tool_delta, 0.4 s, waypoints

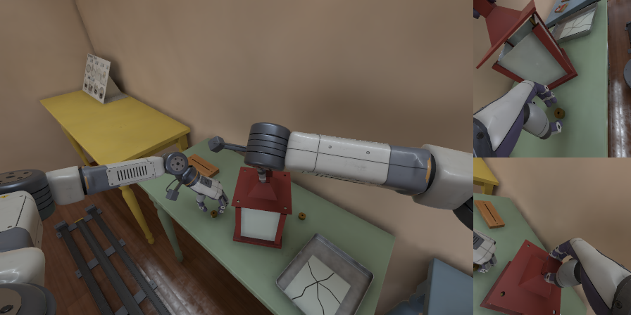R 73 382 405, 5 99 12, 25 -13 96, 24, tips 13 33 126, 24 73 128, 4 71 129, -10 40 66, -22 39 59. L -84 583 443, 0 100 0, -100 0 2, 37, tips 15 -21 124, 24 -73 125, 6 -73 125, -10 -41 66, -21 -40 59. Base. Camera 1407, 0 62 78, 100 0 0

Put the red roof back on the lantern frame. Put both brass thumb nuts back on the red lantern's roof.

R500499508500500499485t503537485i498482496m500483495r500500499l501500500 L501500501500500500501t500501501i500499500m500499500r500500500l500500500 B500500500
